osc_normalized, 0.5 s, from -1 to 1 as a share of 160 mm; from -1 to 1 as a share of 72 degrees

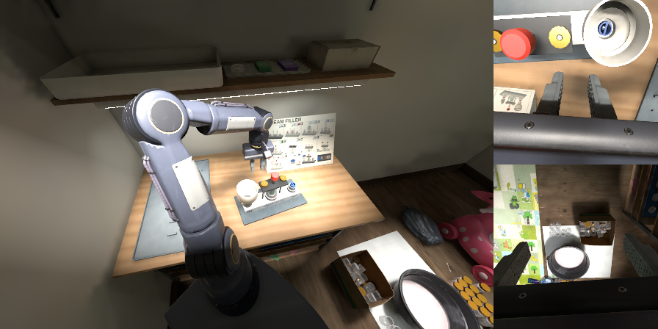R 326 -345 342, 0 0 -100, 47 88 0, 110. L 393 334 235, -3 -4 -100, -82 58 0, 28. Base. Head 43 47. Camera 30 54 749, 50 46 -73, 68 -73 0

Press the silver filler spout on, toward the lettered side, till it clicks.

[0.000, 0.000, 0.000, 0.000, 0.000, 0.000, -1.00, -0.343, 0.601, -0.123, 0.027, -0.014, 0.276, 0.49, 0.000, 0.000, 0.000, 0.000, 0.000]
